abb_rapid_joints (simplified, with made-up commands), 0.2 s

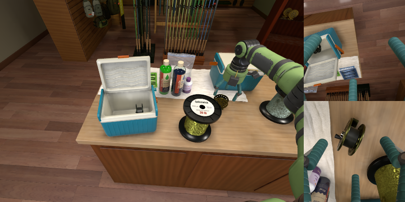R joints 78 56 -81 52 85 -86 -113, 534 -496 111, 0 0 -100, -95 -32 0, 85. L joints 146 35 -128 73 -49 103 -152, 476 263 458, 0 0 -100, 0 100 0, 102. Torso joints 793. Camera 127 -21 610, 66 -18 -73, -26 -97 0
T_ROB_R: MoveAbsJ [78.3,55.7,-80.8,51.9,85.0,-85.8,-112.7], v10, fine, tool0;
T_ROB_R: g_MoveTo 85.1;
T_ROB_L: MoveAbsJ [146.3,34.9,-128.2,73.0,-48.6,103.2,-152.5], v10, fine, tool0;
T_ROB_L: g_MoveTo 102.0;
Set_torso [792.6];

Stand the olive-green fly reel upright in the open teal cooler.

T_ROB_R: MoveAbsJ [77.9,55.7,-80.7,52.0,84.9,-85.3,-112.4], v20, fine, tool0;
T_ROB_L: MoveAbsJ [146.3,34.8,-128.2,72.9,-48.6,103.2,-152.5], v10, fine, tool0;
